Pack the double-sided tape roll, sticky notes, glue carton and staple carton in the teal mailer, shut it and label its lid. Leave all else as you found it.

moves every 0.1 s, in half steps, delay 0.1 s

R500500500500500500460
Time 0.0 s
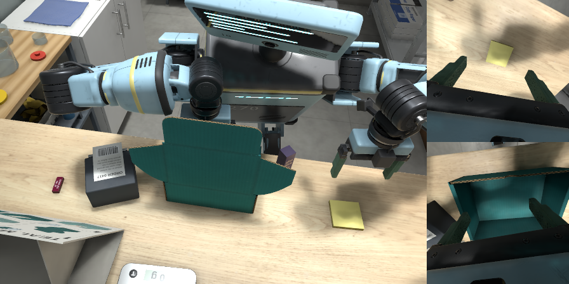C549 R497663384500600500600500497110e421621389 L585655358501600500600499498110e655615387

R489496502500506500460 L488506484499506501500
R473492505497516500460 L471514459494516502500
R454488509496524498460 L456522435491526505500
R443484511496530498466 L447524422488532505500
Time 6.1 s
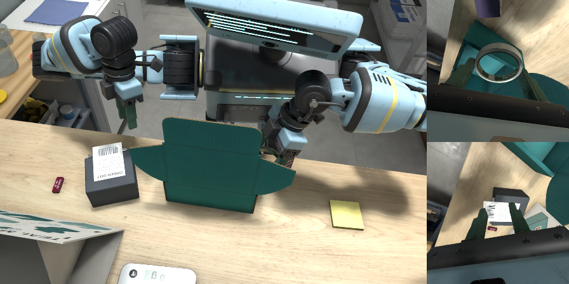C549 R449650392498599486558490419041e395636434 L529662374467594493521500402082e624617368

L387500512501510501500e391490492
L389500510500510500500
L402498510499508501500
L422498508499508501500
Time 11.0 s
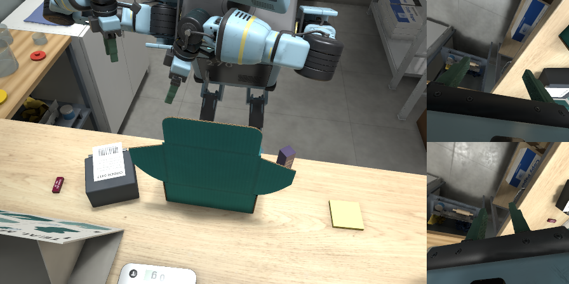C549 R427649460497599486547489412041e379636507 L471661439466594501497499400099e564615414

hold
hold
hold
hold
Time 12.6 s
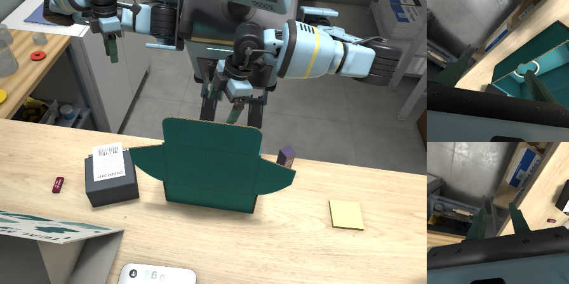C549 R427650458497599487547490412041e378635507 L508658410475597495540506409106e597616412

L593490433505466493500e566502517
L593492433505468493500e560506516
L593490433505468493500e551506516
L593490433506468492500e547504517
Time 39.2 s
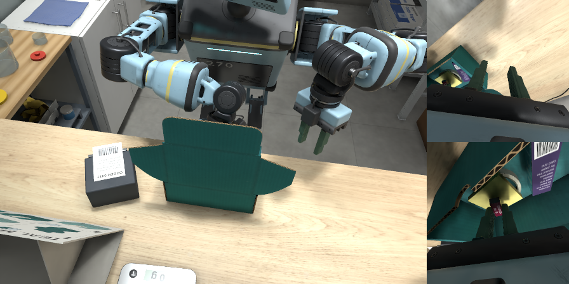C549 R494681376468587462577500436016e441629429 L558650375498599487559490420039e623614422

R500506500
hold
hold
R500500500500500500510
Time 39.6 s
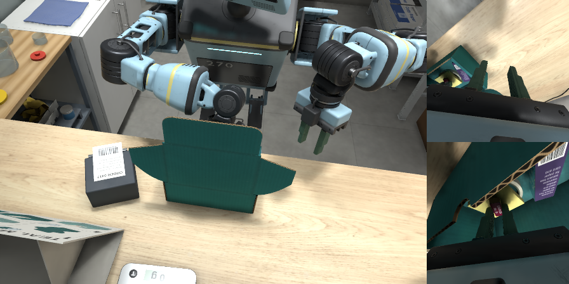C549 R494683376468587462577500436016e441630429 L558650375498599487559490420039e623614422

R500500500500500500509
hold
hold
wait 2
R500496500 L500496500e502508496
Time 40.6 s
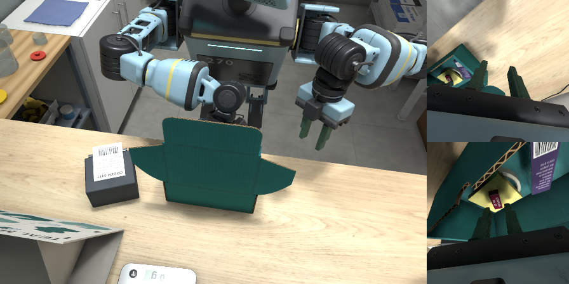C549 R494678376468587462577500436025e441628429 L558645375497599486558490419039e623617420

R500446500e501454507 L501446501499500499500e485486489
R500454500e502458506 L500456500e489482494
R500456500e501458507 L500458500e488476495
R500456500e502456509 L500456500e490474498
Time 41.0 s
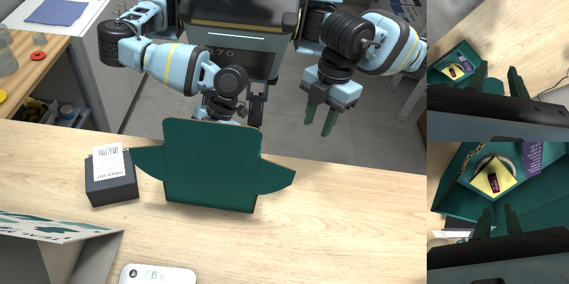C549 R494667376468586461577500436025e442618431 L558634375497599485558489419039e621614417

R500460500e502458509 L500460500e490476498
R500458500e502456509 L500458500e490478498
R500454500499500499500e504454510 L500456500e489474499
R501462501e504458510 L500462500e489476502
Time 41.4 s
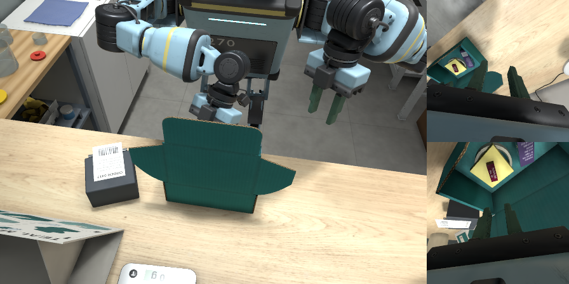C549 R493658376468586461577500436025e443609433 L558625375497599485558490419039e618609417

R500470500e506462510 L501472499e490478504
R501484499503500500500e508468509 L500482497501500499500e495478507
R500500500e504488504 L500500497
R500508500 L499508499503500500500
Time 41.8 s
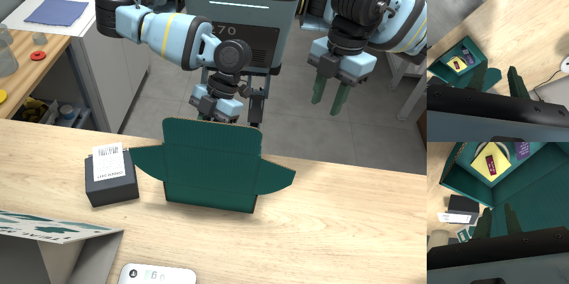C549 R494652376468587462577500436025e444600435 L558618375498599486558490419039e617603418

hold
hold
hold
R489492502501508492515 L492508497497506508500e512502505
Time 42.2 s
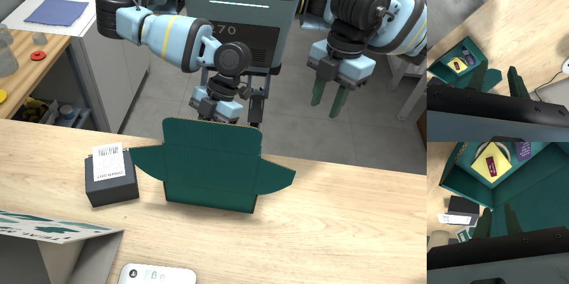C549 R494653376468587462577500436025e444601435 L558619375498599487558491419039e617604418

R477486504504516483500 L482520492493514517500e524506508
R468484507504524478500 L477528489492522521500e533506513
R465484509504528475500 L474532486492528521500e528514510
R464480508506528473500 L473528481495532518500e510518502
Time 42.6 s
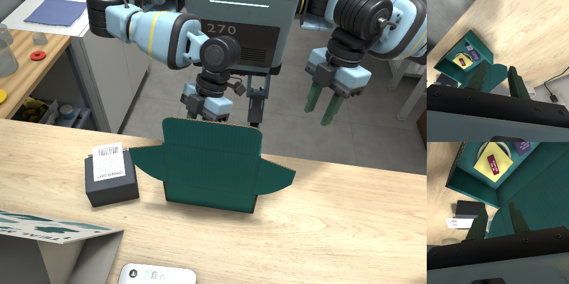C549 R489650377475591468567493426040e439601436 L554624373484597484549493413039e621605419

R464482508506528473500 L473528476501536513500
R464482505506528473500 L475524472501538507500
R463484503506528473500 L478524469503538503500
R460480500506528473500 L479518470503536500500
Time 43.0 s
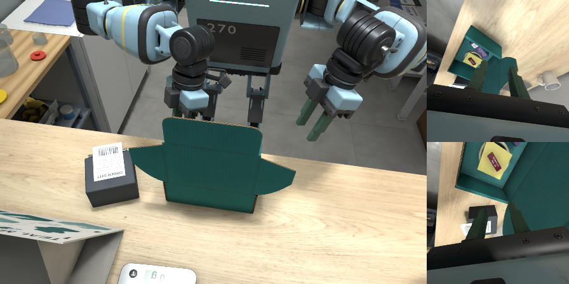C549 R481646379487596475548484414040e429602439 L548630368473596490525496403039e620609419

R459480499509526474500 L479518468503536500500
R458480497511526474500 L481516461503538500500
R458480495511526474500 L482514452503538500500
R457478490511526474500 L484508442501530501500
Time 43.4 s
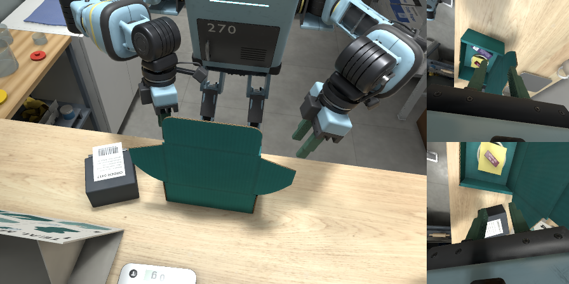C549 R472642378502599483526483405040e421603443 L544634360471596500497500400039e610610415

R454478490513526475500 L486504443500520503500
R454478487513526475500 L494500463
R454478482514526474500 L499500487
R459480472514524474500
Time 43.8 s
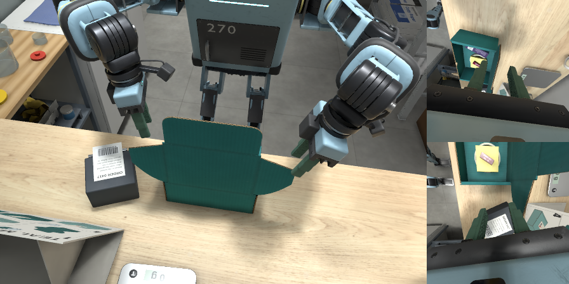C549 R462637376519598490504489401040e417604446 L541635350470595505484500401039e594607412

R464484462513524475500
R474492453508522479500
R485498449505518485500
R495500467503510492500
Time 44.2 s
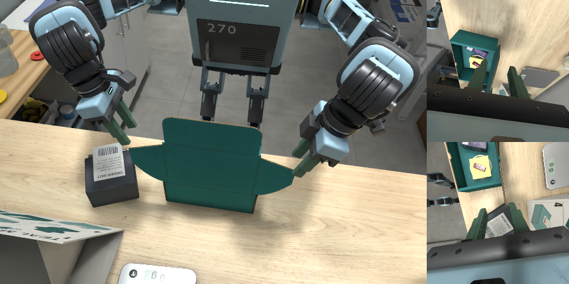C549 R456634367534594494486499401040e421605443 L542635350470595504485500401039e595607412

R499500487
hold
hold
R507516499500500500485 L487520503500502500486
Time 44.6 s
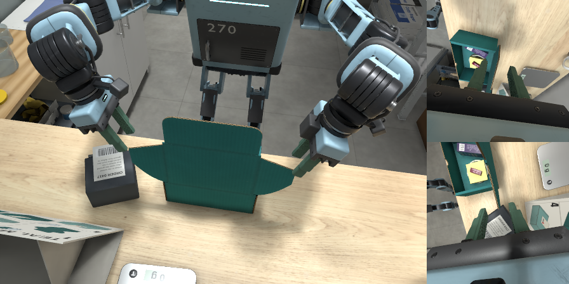C549 R455634364536593494484500401040e426604441 L542635350470595504485499401039e595607412

R514534498 L476542506
R517546498 L476556506
R516544497 L481550503500500500475
R516540500 L490530504
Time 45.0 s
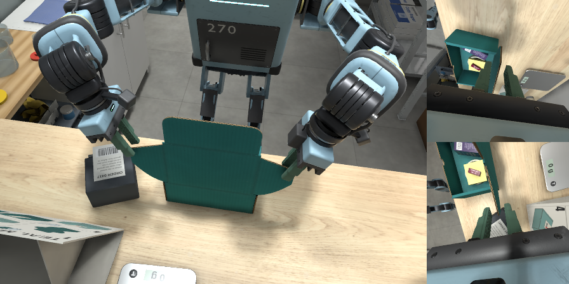C549 R458642364536593494484500401025e425607441 L537643351470595504484500401018e595611412

R514532498 L496510501
R507520499
hold
hold
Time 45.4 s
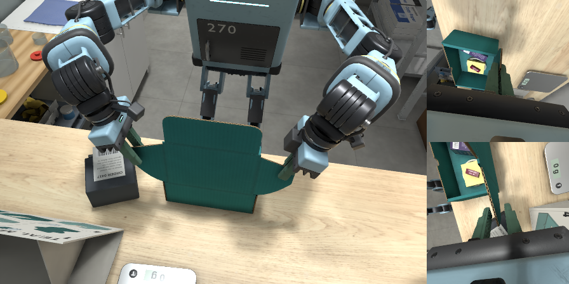C549 R461648364536593494484500401025e425611440 L537646352470595504484499401002e595613412

R500500500500500500475
hold
hold
hold
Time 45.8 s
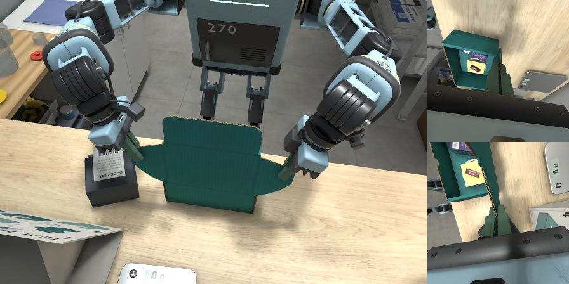C549 R460648364536593494484500401003e425611440 L537646352470595504484500401002e595613412

hold
hold
R501498504500512500500 L500502506500490500500e518498503
R501498510500524500500 L499500511500478500500
R505498514500532500500 L500500516500468500500
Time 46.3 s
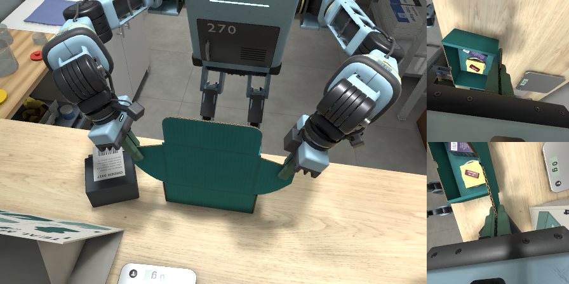C549 R461648364536593492478500402002e423612441 L537646352470595503489500401002e596613412

R506498516500536500500 L499500517500464500500
R507498517501538499500 L499500520500462500500
R509498516501538499500 L497500518500462500500
R510498515501540499500 L496500517500462500500
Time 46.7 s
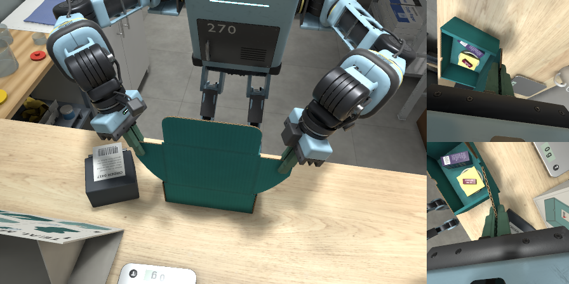C549 R462648368532593482453499412002e415613446 L537646356470595495516500401002e604615413

R510498515501540499500 L493500517500462500500
R512500516501538499500 L493500517500462500500
R513500515501538499500 L493500517500462500500e513494502
R513498512501538499500 L491500516500462500500
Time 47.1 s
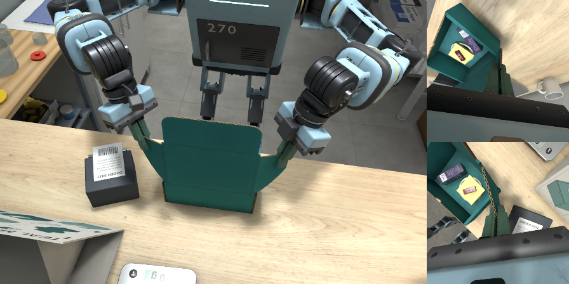C549 R464648371526593474430499429002e411612449 L535646360472595486543500410002e608616414

R515498511501538499500e499484501 L489500515500462500500
R516498509501538499500 L488500513500462500500
R516500509501538499500 L488500513500462500500
R518498508501538499500 L487500512500462500500
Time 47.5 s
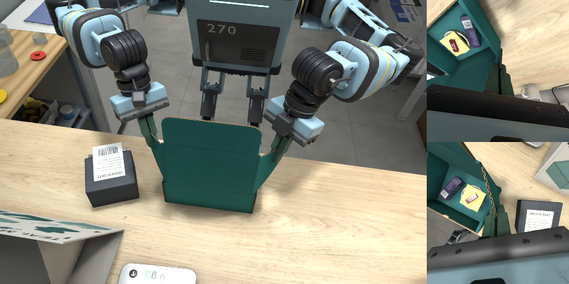C549 R467648373518593467413500451002e410610450 L533646363477595479567500426002e610615414

R518498508501538499500 L487500512500462500500
R518500505501538499500 L485500510499462499500
R518500505501538499500 L485502510499462499500
R519500507497536500500 L484502512496464501500e487492498
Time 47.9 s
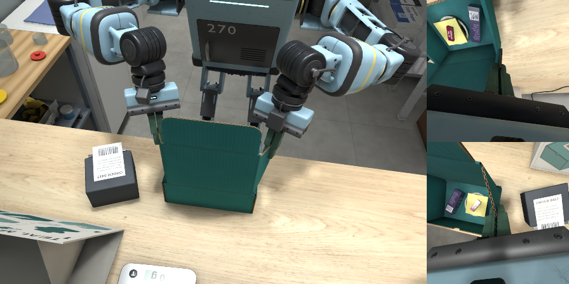C549 R470648374509593464403500475002e412608448 L531646365483595474583500445002e607615414

R518502508494534500500 L485506513491466502500
R519504510489534499500 L486506515487466503500
R519508512486532499500 L485510516484468503500
R516512515482528500500 L488512516480472504500
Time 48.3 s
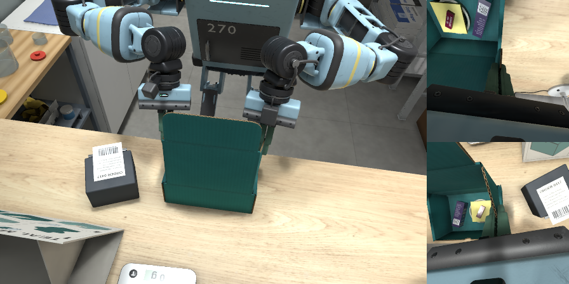C549 R475648376497590456400499504002e415607447 L527647369490593464596500472002e605614413

R515514516477524499500 L492516518476476506500
R513518518472516501500 L496520520471484507500
R509520519469510504500 L499524520466490506500
R506524519466506504500 L502526520464494505500e520518504
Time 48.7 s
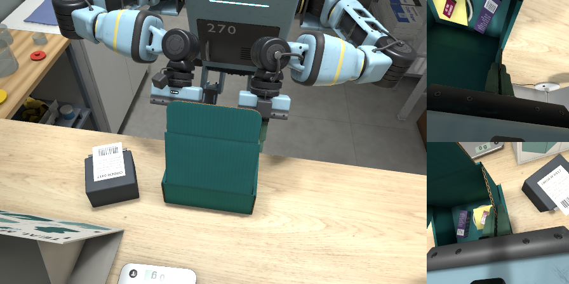C549 R477652380489579440402501520002e415608446 L526650373492584446599501487002e606617414

R504528520467502505500e491522505 L503530519464498505500e518520505
R502528517467498508500e491522505 L505532517463502503500e518526505
R500528516465494509500 L506530516462504502500
R500532516467494511500 L506536513462506499500
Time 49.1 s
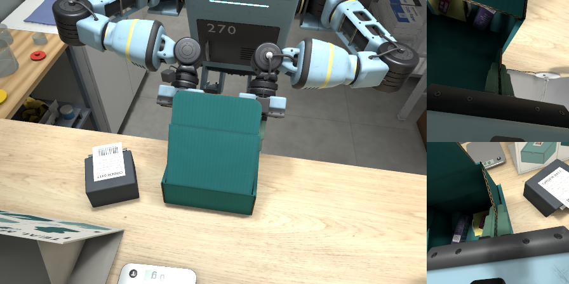C549 R478657383486563424402502520002e413613447 L526655376489568428599503488002e610621415

R503528513467494511500e510508494 L505530509462506499500
R509524510474494507500e532442479 L505526506472504498500
R509516508483496505500e563388468 L504518504480502499500
R507514505487496506500e588372467 L501516501485502498500
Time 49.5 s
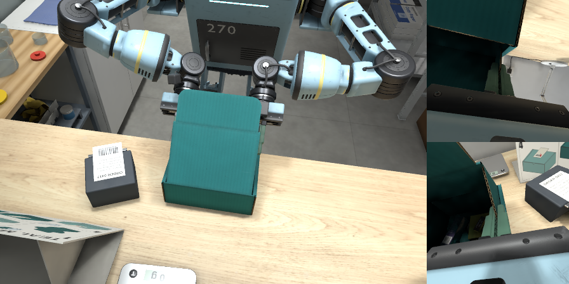C549 R478663386485540410401501517002e415613446 L527662379485547413599501483002e613628416

R500510503491496505500e578406479 L500512500489502496500
R497502500e537452494 L497504500493502495500
Re508482501
hold
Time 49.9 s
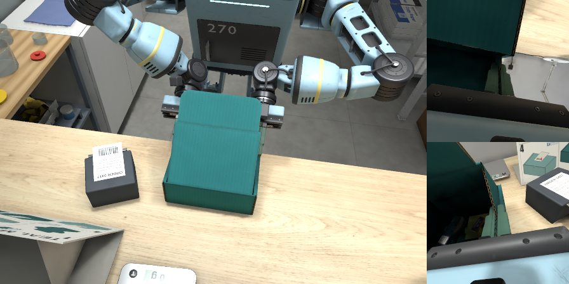C549 R478665387485535407401499515002e429595441 L528663379484541410598500482002e613631417

hold
R503498500500500500518 L500502497
hold
hold
